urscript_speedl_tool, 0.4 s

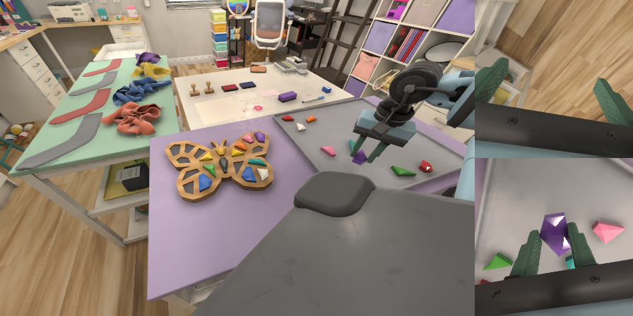R 359 359 361, -1 100 0, -84 -1 54, 34. L -433 145 -108, 0 100 0, -73 0 -68, 110. Base. Head -43 46. Camera 431, 0 72 70, 100 0 0

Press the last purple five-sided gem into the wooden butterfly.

speedl(in_tool([0.040, 0.258, -0.012, 0.01, -0.01, 1.09]), a=5) # right
rq_move(194) # right
speedl(in_tool([0.000, 0.000, 0.000, 0.00, 0.00, 0.00]), a=5) # left
rq_move(0) # left
set_base([0.000, 0.000, 0.000])
set_head([0.00, 0.00])
